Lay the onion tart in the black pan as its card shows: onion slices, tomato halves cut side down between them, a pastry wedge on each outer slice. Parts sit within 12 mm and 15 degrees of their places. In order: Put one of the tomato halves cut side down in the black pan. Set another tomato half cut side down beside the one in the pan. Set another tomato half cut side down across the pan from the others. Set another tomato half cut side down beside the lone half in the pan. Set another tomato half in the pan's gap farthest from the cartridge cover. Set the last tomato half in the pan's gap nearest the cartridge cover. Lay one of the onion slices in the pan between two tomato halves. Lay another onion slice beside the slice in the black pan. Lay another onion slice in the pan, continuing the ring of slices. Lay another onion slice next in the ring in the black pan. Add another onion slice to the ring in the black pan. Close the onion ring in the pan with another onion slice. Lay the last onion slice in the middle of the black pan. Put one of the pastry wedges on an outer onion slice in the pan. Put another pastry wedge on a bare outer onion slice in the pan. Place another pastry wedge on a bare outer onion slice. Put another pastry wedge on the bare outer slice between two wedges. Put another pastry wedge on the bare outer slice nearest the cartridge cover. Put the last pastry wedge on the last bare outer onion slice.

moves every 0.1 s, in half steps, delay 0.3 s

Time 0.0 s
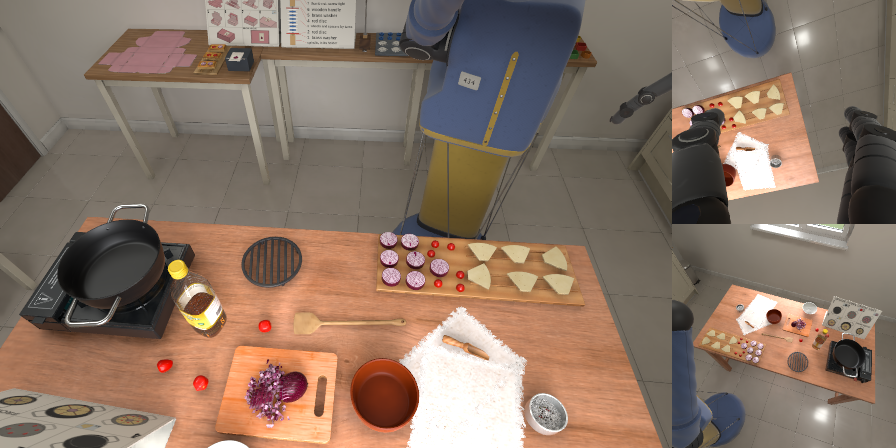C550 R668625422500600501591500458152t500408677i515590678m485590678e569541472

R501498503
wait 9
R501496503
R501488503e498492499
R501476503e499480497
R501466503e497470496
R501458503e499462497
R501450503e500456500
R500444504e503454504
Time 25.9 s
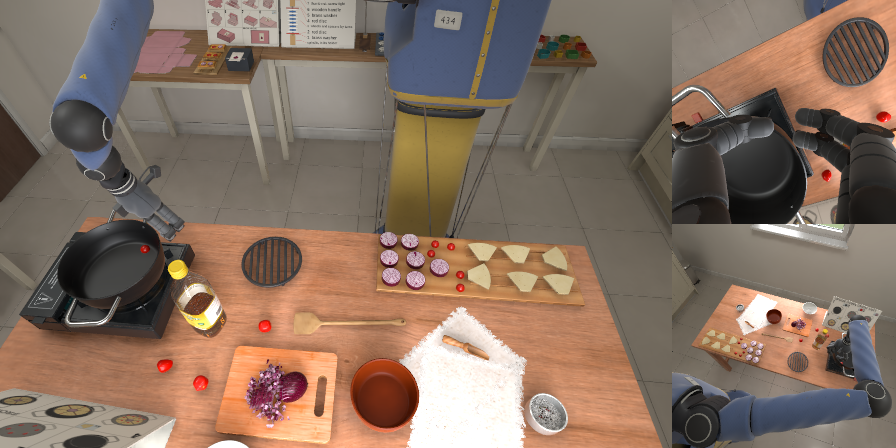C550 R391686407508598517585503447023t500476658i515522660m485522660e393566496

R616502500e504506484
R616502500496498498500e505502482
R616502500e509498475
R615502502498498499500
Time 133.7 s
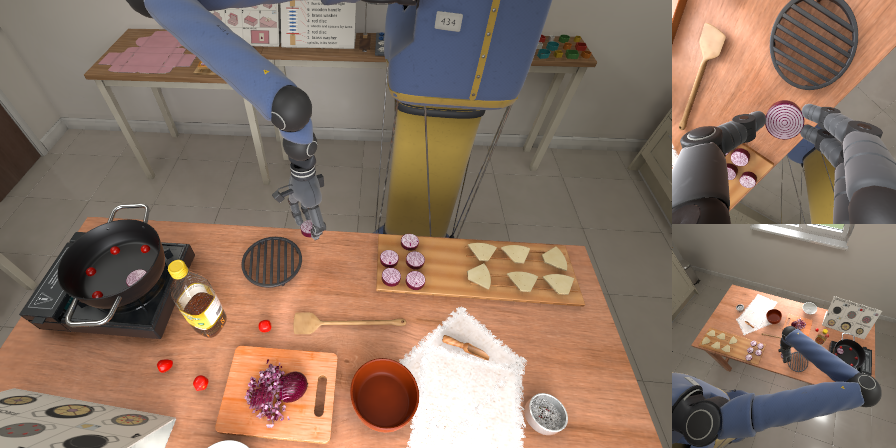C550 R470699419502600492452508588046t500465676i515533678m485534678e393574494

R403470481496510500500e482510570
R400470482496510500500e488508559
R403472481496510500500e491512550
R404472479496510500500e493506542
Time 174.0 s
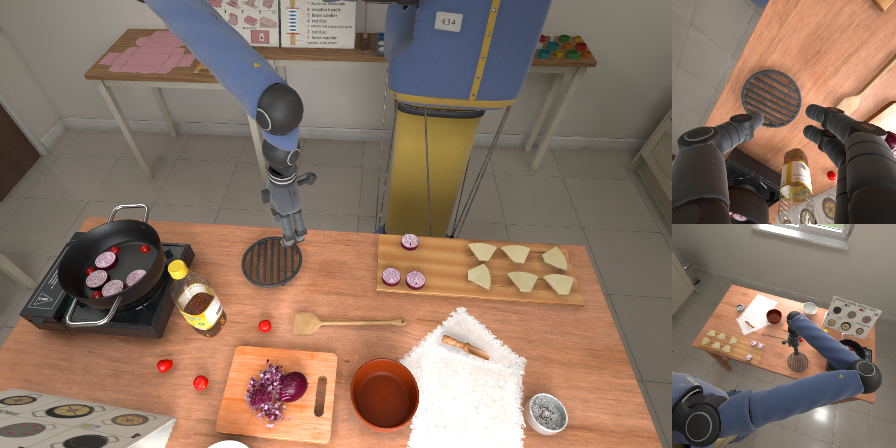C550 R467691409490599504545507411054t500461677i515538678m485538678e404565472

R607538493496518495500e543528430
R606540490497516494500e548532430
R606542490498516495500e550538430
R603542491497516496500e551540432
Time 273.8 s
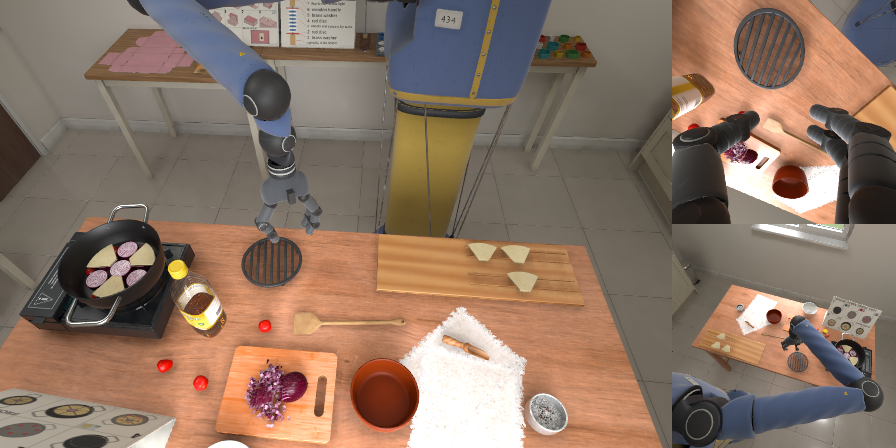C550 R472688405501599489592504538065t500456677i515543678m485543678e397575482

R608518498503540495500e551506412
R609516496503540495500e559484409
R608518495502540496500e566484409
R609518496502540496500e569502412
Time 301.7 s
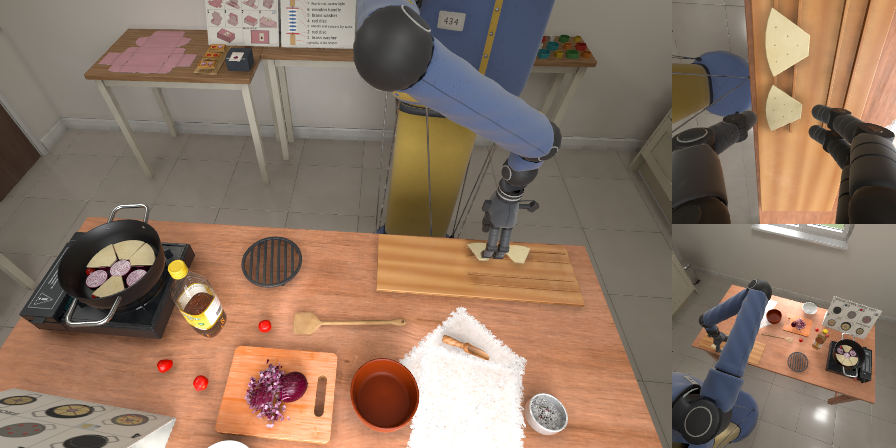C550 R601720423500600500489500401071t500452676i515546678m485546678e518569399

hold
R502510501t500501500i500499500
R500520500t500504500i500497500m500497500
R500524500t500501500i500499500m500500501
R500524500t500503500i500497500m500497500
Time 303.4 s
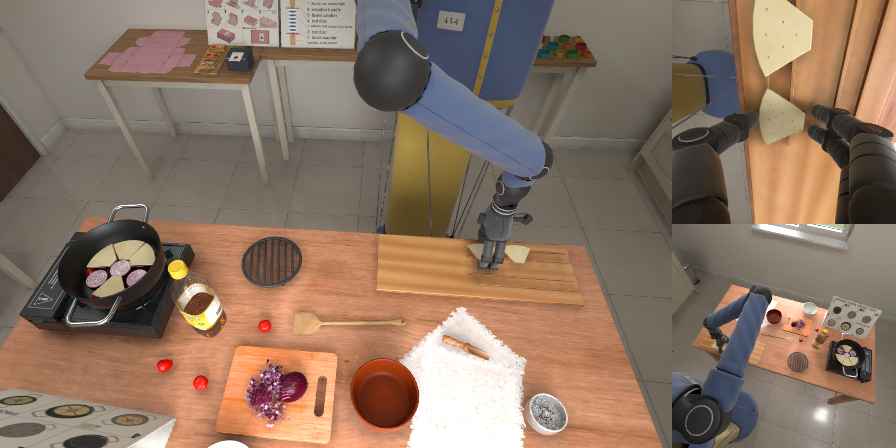C550 R600731421500600500489500401068t500454676i515544678m485545678e518578398

hold
Rt500508500i500492500m500492500
R502500501t500512500i500488500m500488500
Rt500512500
Rt500501500i500500499m500500499
R501500503t500503499i500500499m500500499
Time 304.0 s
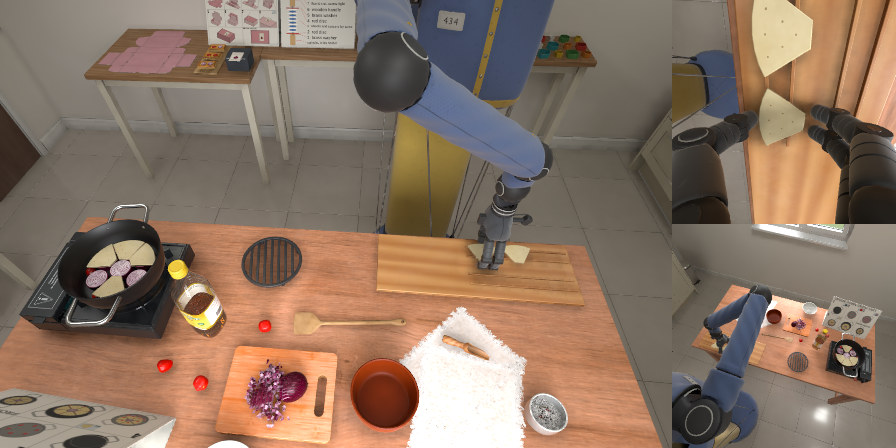C550 R600731421500600500489500401062t500456677i515541678m485541678e518578398

hold
Rt500506499i500496500m500496500
hold
hold
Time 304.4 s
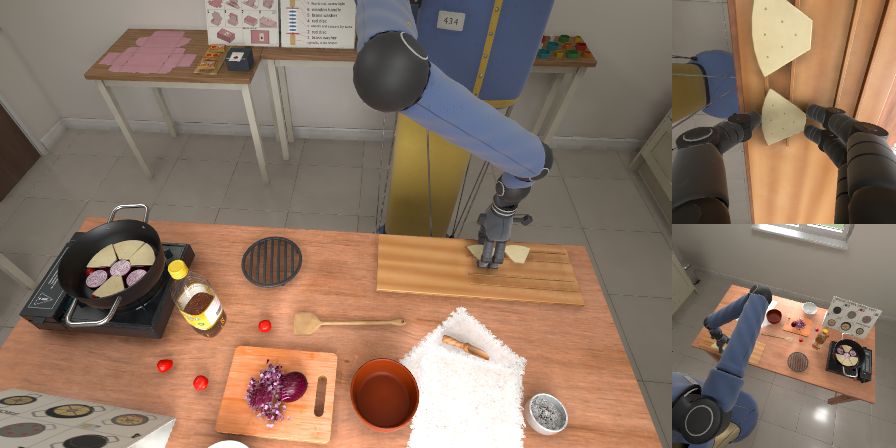C550 R600731421500600500489500401058t500459677i515539678m485540678e518578398

hold
R504490502
R504478502e504482502
R502460501499510502500e496468503
R495444502499520502500e484462505
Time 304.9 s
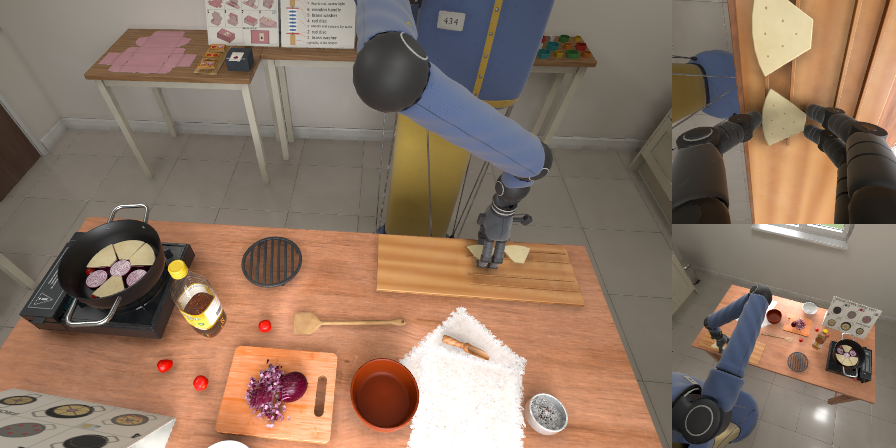C550 R600731421500600500489500401056t500460676i515538678m485538678e518577398

R461442504500526500500e447460509
R424450501500528500500
R402458503500530500500
R397466505499532502500
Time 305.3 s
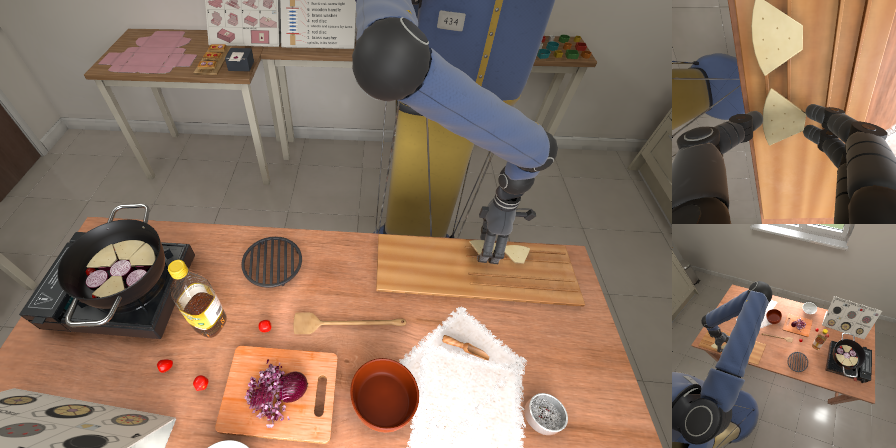C550 R599722421500600500480500402055t500461676i515538678m485538678e513569400

R397472505499534502500
R398474503499536502500e397476534
R400474504499536502500
R400474504499538502500i500496500m500496500
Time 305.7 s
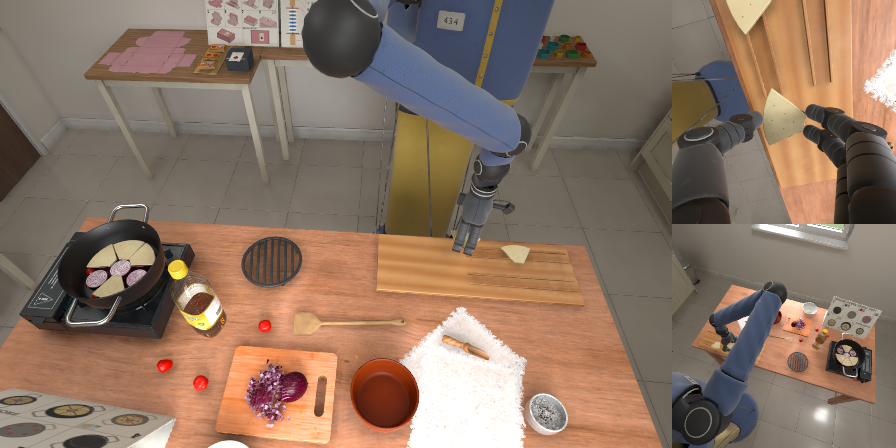C550 R577714421499600499457499410054t500461676i515537678m485538678e490563405

R396474502499542502500
R393474503499542502500e395478558
R397476505498542504500e403478561
R400476504498544504500e402482565
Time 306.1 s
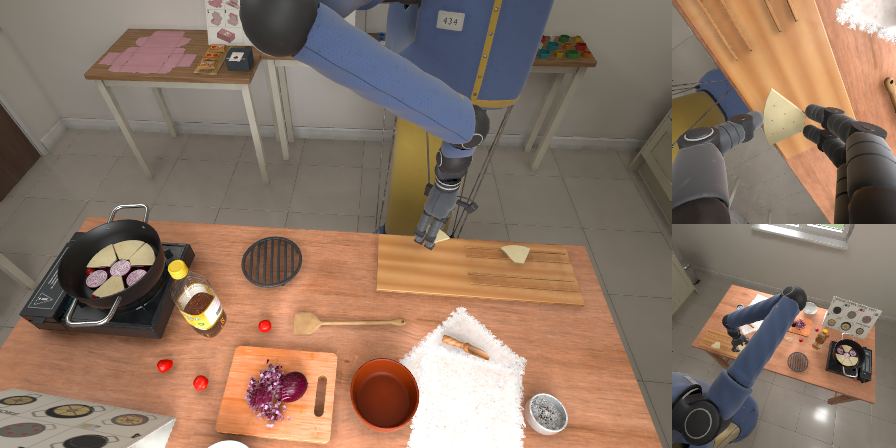C550 R554709421499600498433498426054t500461676i515537678m485537678e466558415

R401478502499546502500e400486573
R398476503497548501500e403486581
R397478505496548503500e405490585
R395476504496550503500t500505499i500497499m500497499e410492589
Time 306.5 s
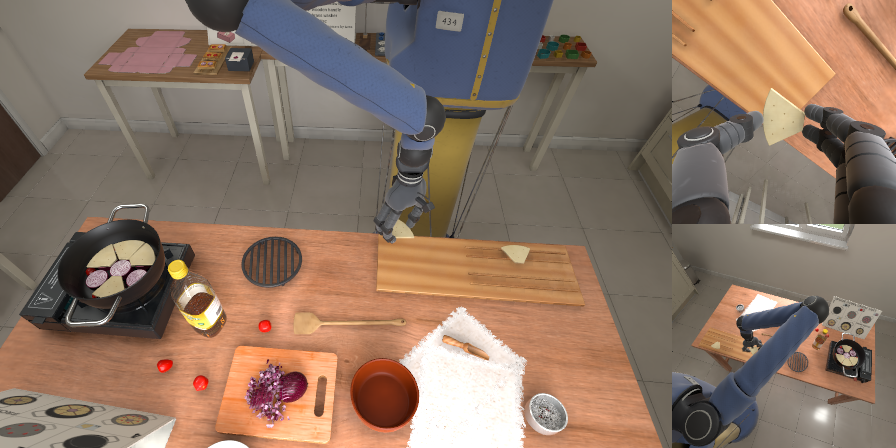C550 R531704421497600498412496452053t500461676i515536678m485537678e444553429

R397478505497550501500e414494594
R398478503497550501500
R396478502496552503500
R397478500496552503500e430504598
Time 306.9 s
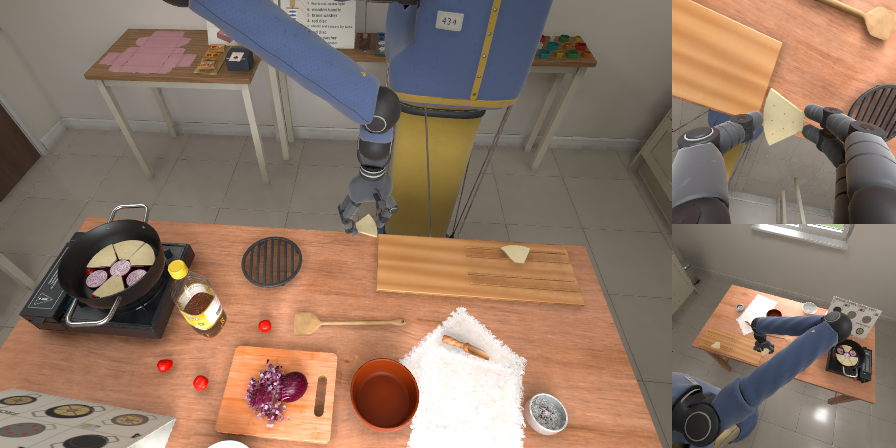C550 R508699421496600497401496487052t500461676i515536678m485536678e424550449

R395478499496552503500e436504599
R397478500496552503500e441510598
R398480499495552502500e447514596
R402482496495550502500e447530596
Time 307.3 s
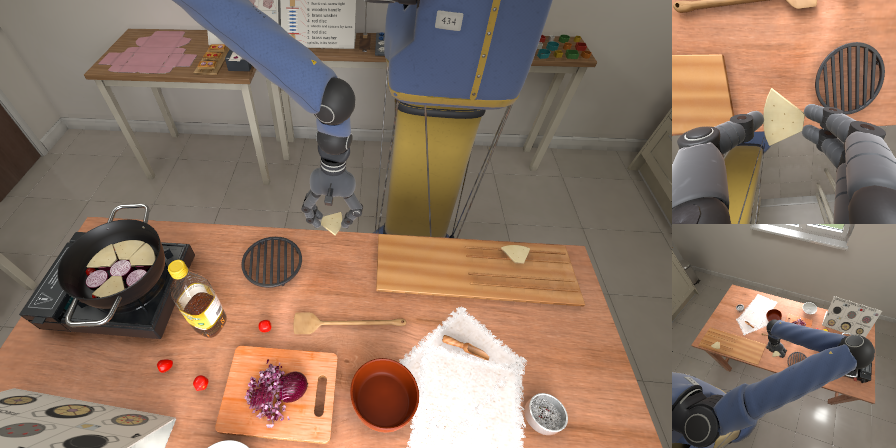C550 R485695421495600496404496526052t500462676i515536678m485536678e408551470

R400480495495550502500e449562597
R398482494495552502500e452572595
R395482492495552502500
R397482489495552502500
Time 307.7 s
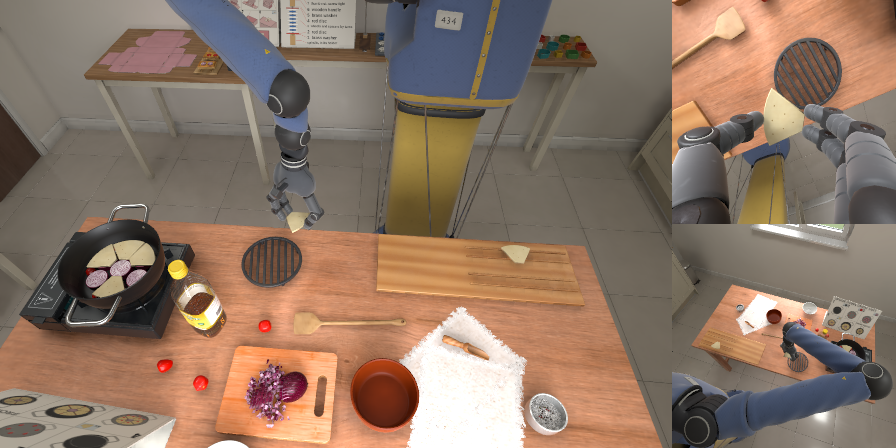C550 R462691420493600495421498561052t500462676i515536678m485536678e396558492

R399482488495550502500
R400482486495550502500e486516550
R397482484495550502500e490512538
R397484480493550501500e492508535
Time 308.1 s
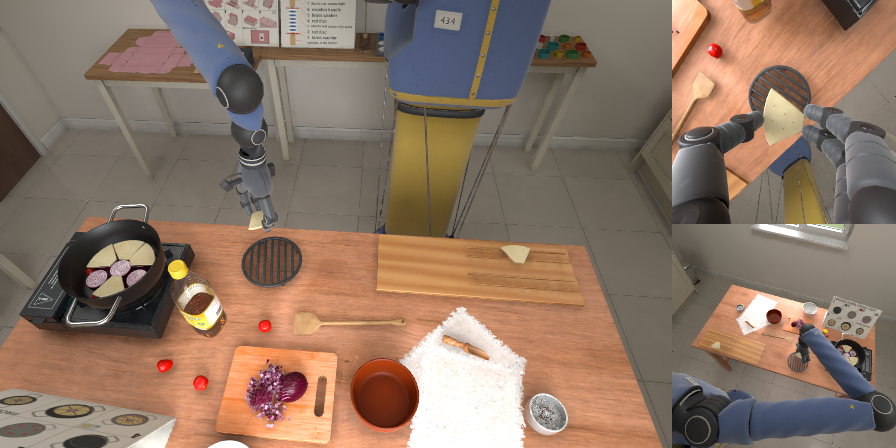C550 R438688417492600494451501587052t500462676i515536678m485536678e390566508

R397486480493548501500
R398486478493548501500
R399486476495546502500
R401486473495544502500
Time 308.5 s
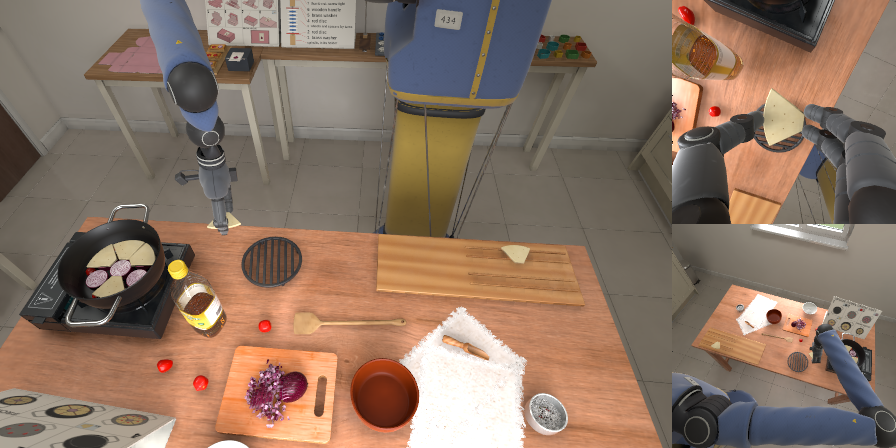C550 R415685413491599494487505599051t500462676i515536678m485536678e388568516

R403486469493544501500e502498488
R401488468493544501500e503496481
R400488466492542502500e506496469
R404492463494538503500
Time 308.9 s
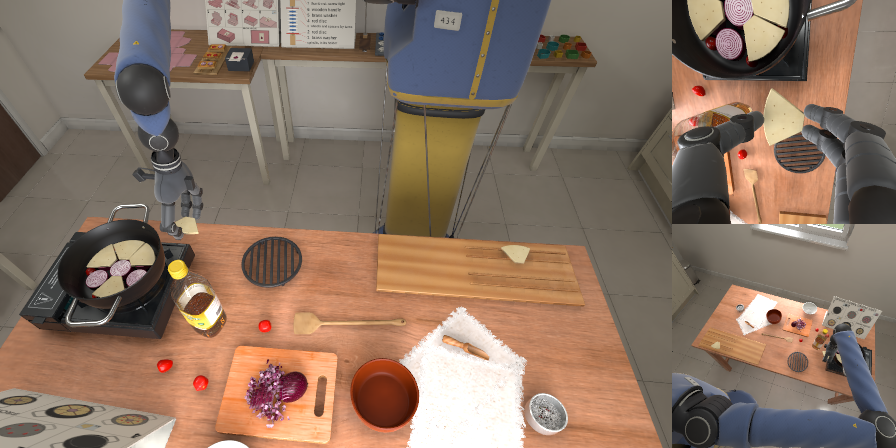C550 R393683407490599493522509597051t500462676i515536678m485536678e388569516

R406492459495536502500
R407492458493536501500
R406494455493534501500
R410494452493532501500e520500422
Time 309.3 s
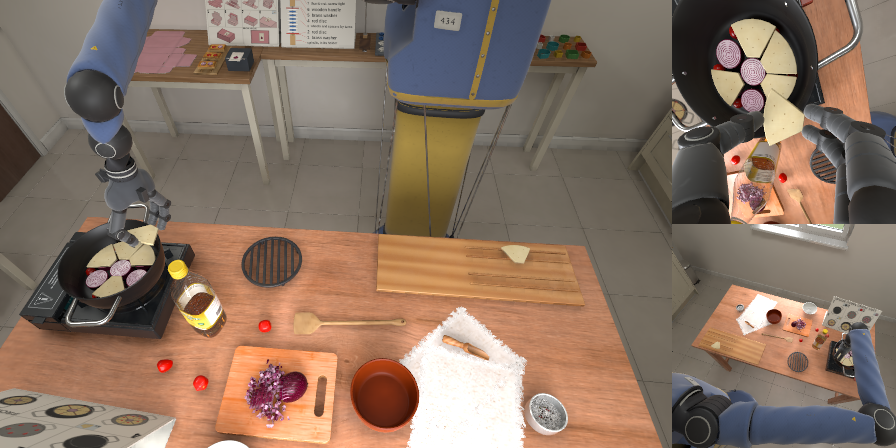C550 R370682399488599493550512586051t500462676i515536678m485536678e389568509

R424496456494530503500
R439496462494528503500
R459496475495526502500
R476494482495522502500
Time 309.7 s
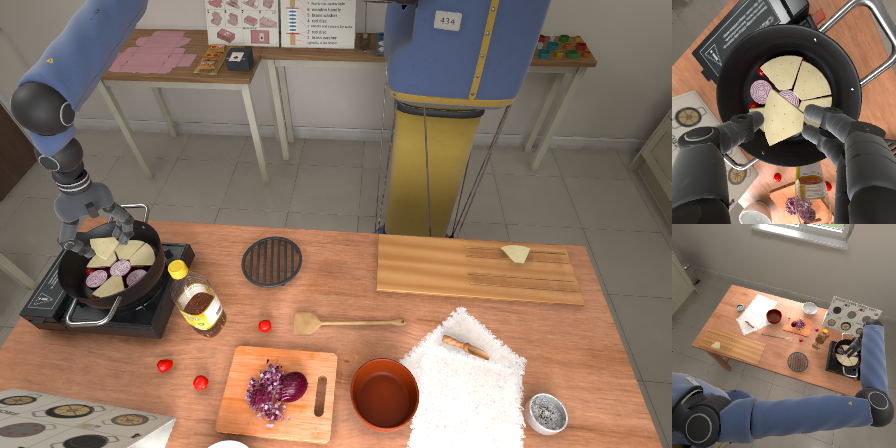C550 R350682388488599492571514569051t500462676i515536678m485536678e393568495

R490496492496514503500
hold
hold
hold
